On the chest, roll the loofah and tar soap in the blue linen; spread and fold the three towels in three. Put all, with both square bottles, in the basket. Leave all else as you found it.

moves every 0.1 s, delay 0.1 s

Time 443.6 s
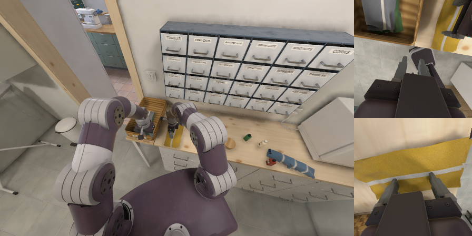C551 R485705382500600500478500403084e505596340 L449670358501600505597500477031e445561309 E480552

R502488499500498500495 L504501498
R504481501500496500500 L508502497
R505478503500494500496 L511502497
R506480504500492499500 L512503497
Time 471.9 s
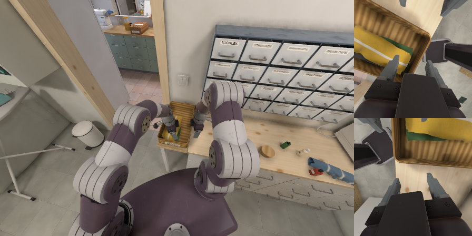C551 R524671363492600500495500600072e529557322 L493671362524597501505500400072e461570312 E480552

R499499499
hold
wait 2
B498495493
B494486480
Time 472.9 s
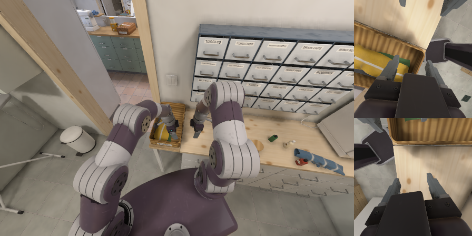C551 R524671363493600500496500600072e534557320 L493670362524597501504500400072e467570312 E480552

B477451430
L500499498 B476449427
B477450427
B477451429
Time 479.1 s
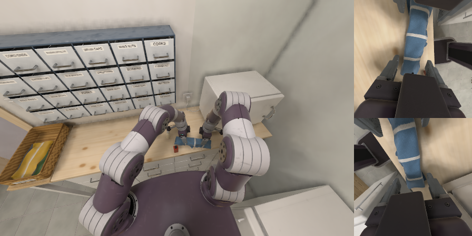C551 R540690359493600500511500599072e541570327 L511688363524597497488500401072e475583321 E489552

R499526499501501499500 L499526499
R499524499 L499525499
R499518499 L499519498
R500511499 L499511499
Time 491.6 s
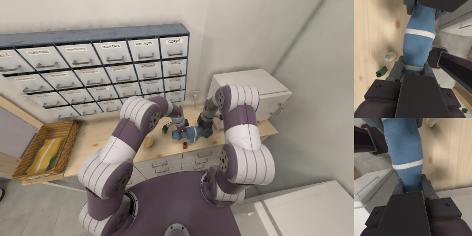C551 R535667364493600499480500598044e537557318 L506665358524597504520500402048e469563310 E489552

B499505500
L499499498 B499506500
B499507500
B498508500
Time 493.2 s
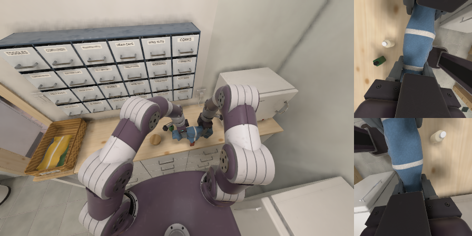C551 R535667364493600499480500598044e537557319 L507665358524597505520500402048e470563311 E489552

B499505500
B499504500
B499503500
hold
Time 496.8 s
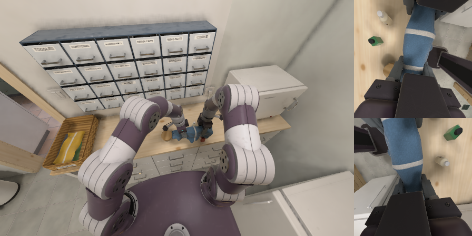C551 R535667364493600499480500598044e537557318 L507665358524597504520500402048e469563310 E489552

B498509500
B498509500
B498510500
B498510500
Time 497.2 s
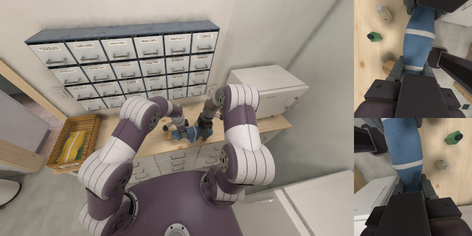C551 R535667364493600499480500598044e538557319 L507665358524597505520500402048e470563311 E489552

B498510500
B499510500
B499510500
B498509500
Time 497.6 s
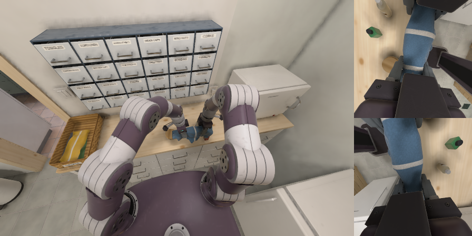C551 R535667364493600499480500598044e538557319 L507665359524597505520500402048e470563311 E489552

B498508500
B498508500
B499507500
B499505500
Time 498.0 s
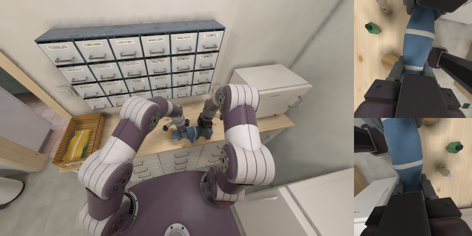C551 R535667364493600499480500598044e537557319 L507665359524597505520500402048e470563311 E489552

B499504500
B499503500
hold
hold
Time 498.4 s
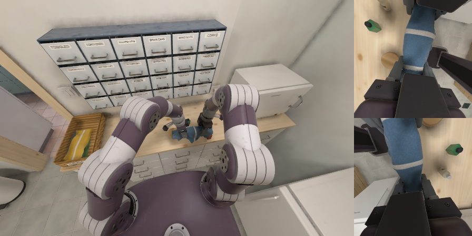C551 R535667364493600499480500598044e537557319 L507665358524597505520500402048e470563311 E489552

B500501500
B500503500
B499504500
B499505500
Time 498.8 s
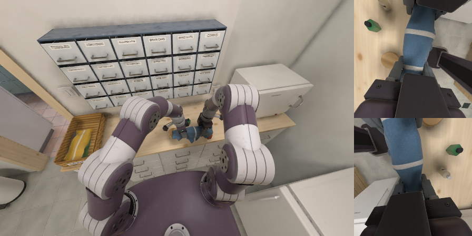C551 R535667364493600499480500598044e537557319 L506665358524597504520500402048e469563310 E489552

B499506500
B499507500
B498508500
B498508500
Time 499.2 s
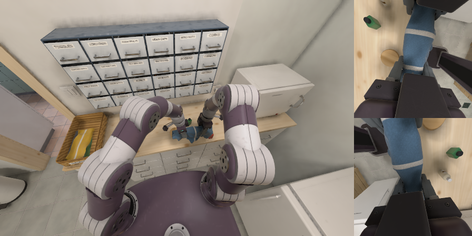C551 R535667364493600499480500598044e537557319 L507665358524597505520500402048e470563311 E489552

B498509500
B498510500
B498510500
B498510500
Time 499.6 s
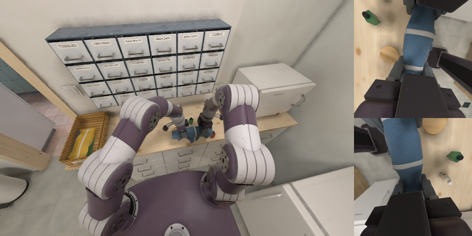C551 R535667364493600499480500598044e537557319 L507665358524597505520500402048e470563311 E489552

B498510500
B498510500
B498509501
B498509500
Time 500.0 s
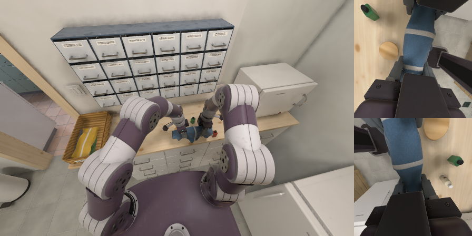C551 R535667364493600499480500598044e537557319 L507665358524597505520500402048e470563311 E489552

B499508500
B499507500
B499506500
B499505500
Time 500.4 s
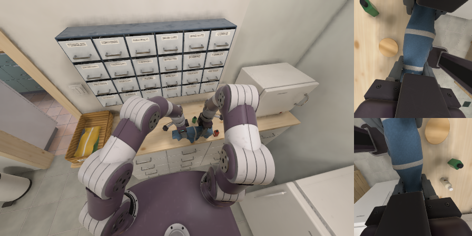C551 R535667364493600499480500598044e538557319 L507665358524597505520500402048e470563311 E489552

B499504500
hold
B500501500
hold
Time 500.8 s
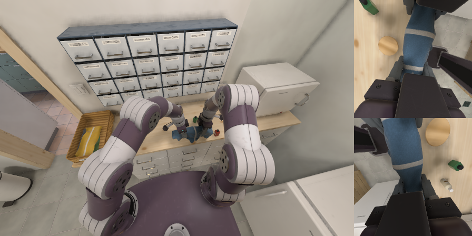C551 R535667364493600499480500598044e538557319 L507665359524597505520500402048e470563311 E489552

B500502500
B499503500
B499504500
B499505500
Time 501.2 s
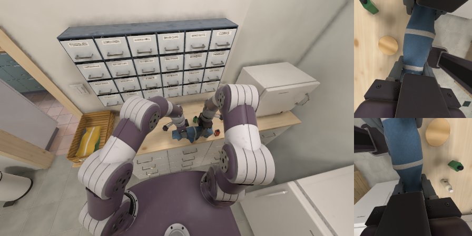C551 R535667364493600499480500598044e537557318 L507665358524597504520500402048e470563310 E489552

B499506500
B498507500
B498509500
B498509500
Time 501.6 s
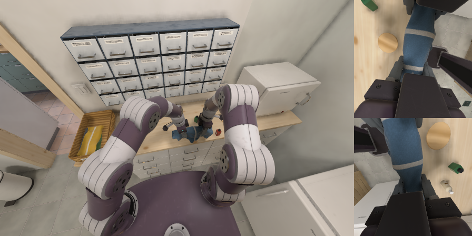C551 R535667364493600499480500598044e537557319 L507665358524597504520500402048e470563311 E489552

B498509500
B498510500
B498510500
B498510500
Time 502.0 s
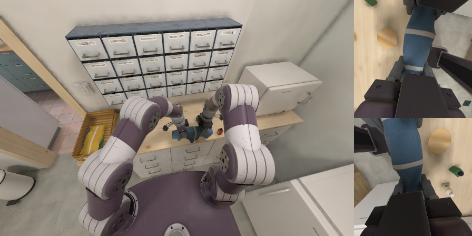C551 R535667364493600499480500598044e537557319 L507665358524597505520500402048e470563311 E489552

B498510500
B498510500
B498510500
B499509500
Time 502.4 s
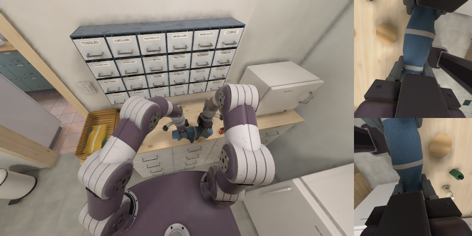C551 R535667364493600499480500598044e537557319 L507665358524597505520500402048e470563311 E489552

B499508500
B499507500
B499505500
B499504500
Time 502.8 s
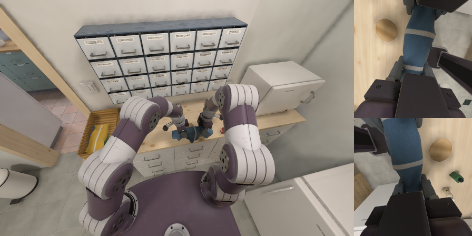C551 R535667364493600499480500598044e538557319 L507665358524597505520500402048e470563311 E489552

B499504500
hold
hold
B500501501
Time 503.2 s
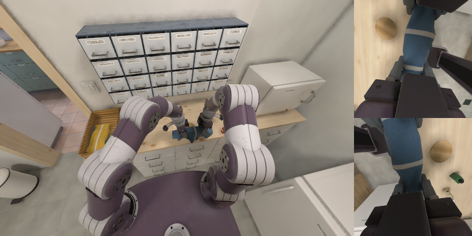C551 R535667364493600499480500598044e538557319 L507665359524597505520500402048e470563311 E489552

B499502500
B499504500
B499505500
B499506500
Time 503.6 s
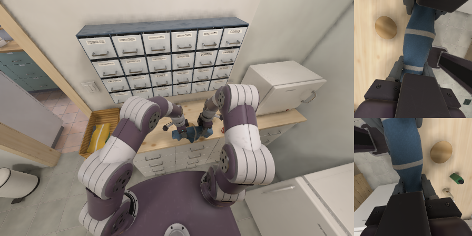C551 R535667364493600499480500598044e537557319 L506665358524597505520500402048e469563311 E489552

B498508500
B498509500
B498509500
B498509500
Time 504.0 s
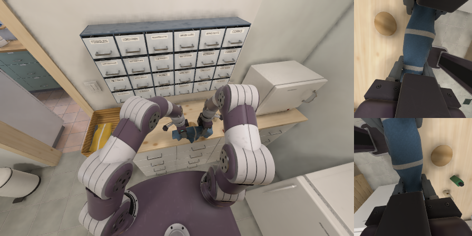C551 R535667364493600499480500598044e538557319 L507665358524597505520500402048e470563311 E489552

B498510500
B498510500
B498510500
B499509500
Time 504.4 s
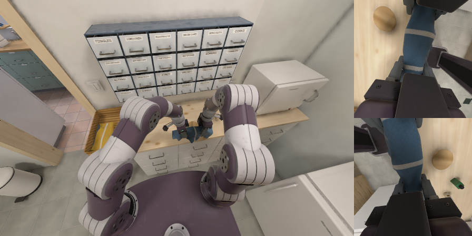C551 R535667364493600499480500598044e538557319 L507665358524597505520500402048e470563311 E489552

B499508500
B498507500
B498506500
B499505500
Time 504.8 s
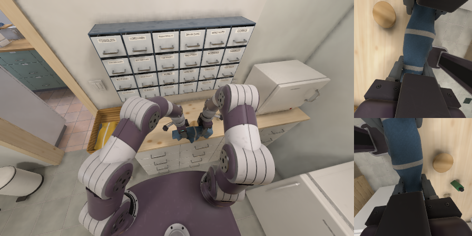C551 R535667364493600499480500598044e537557318 L507665358524597505520500402048e470563310 E489552

B500504500
hold
B500501501
B500500502
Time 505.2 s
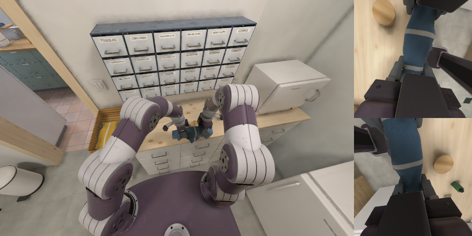C551 R535667364493600499480500598044e537557319 L507665358524597504520500402048e470563310 E489552

B501501505
B502502507
B502503509
B502503512
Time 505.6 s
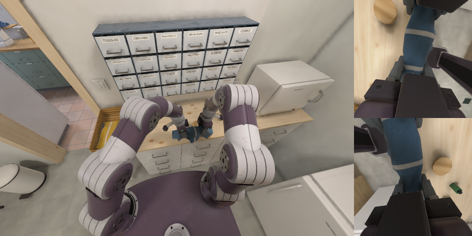C551 R535667364493600499480500598044e537557319 L506665358524597505520500402048e469563311 E489552

L499499499501500500497 B503503514
B503504515
L500499498500500500497 B503504516
B503504516
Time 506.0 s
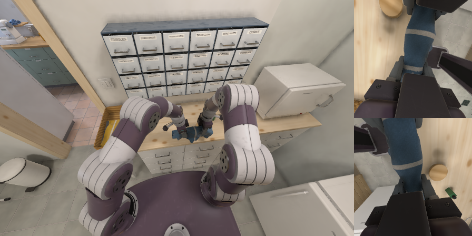C551 R535667364493600499480500598044e538557318 L507665359524597505520501402046e470563310 E489552

B503505516
L499499499 B503505516
B503504516
B503504515
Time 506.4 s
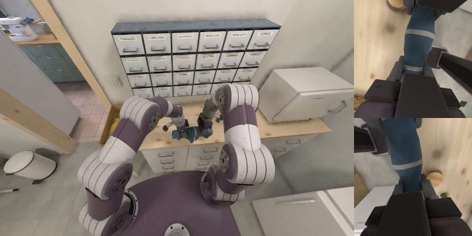C551 R535667364493600499480500598044e537557319 L507665358524597505520500402046e470563310 E489552

B503504513
B503503511
B502502509
B501502507
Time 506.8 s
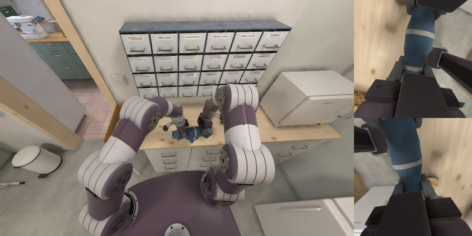C551 R535667364493600499480500598044e537557318 L507665358524597505520500402046e470563310 E489552

B501501505
hold
B500500501
B500501503
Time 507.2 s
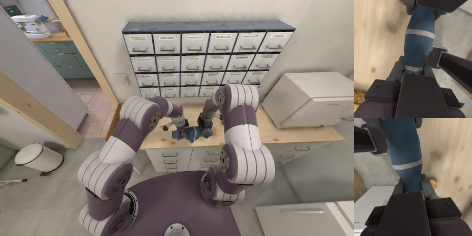C551 R535667364493600499480500598044e537557319 L507665358524597505520500402046e470563310 E489552

B501502506
R498498499 B502502509
B502503511
B503504512
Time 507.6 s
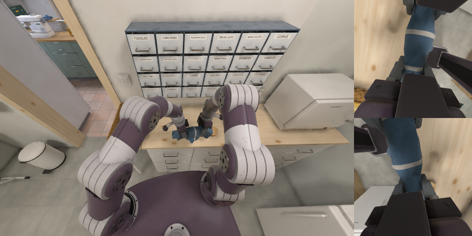C551 R535667364493600499480500598044e537557319 L507665358524597505520500402046e470563310 E489552

B503504514
B503504515
B503504516
B503504517
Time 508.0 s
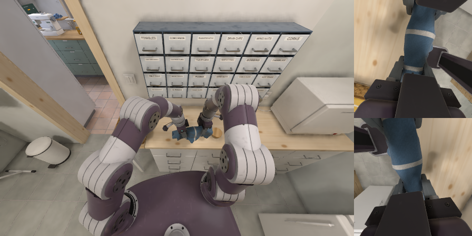C551 R535667364493600499480500598044e538557318 L507665358524597505520500402046e470563310 E489552

B503504517
B504504516
B504504515
B503504514
